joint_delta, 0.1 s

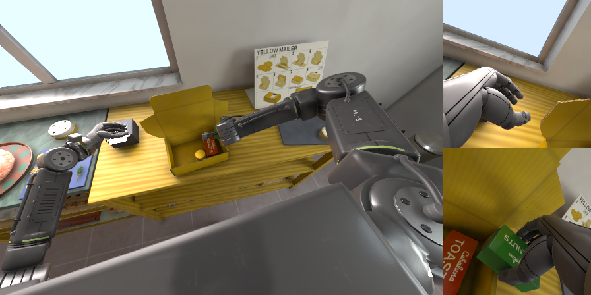R joints 81 40 -113 116 23 -81 112, 510 -149 111, 17 -5 -98, 94 -28 17, 51, tips 13 6 104, 18 69 105, 3 70 105, -11 70 102, -24 75 92. L joints 12 43 -9 100 75 -40 40, 566 233 188, 22 -85 -47, -97 -25 0, 22, tips 13 -22 105, 18 -57 105, 3 -57 105, -11 -57 102, -23 -59 92. Torso joints 797. Base. Head -17 58. Camera 120 -20 632, 50 -15 -85, -29 -96 0

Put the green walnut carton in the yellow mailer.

R572343427436589491594485t500513499i500493499m500497499r500499500l500500500 L499501500501501501499500t500500500i500499500r500499500l500500500 B500500500 E499499
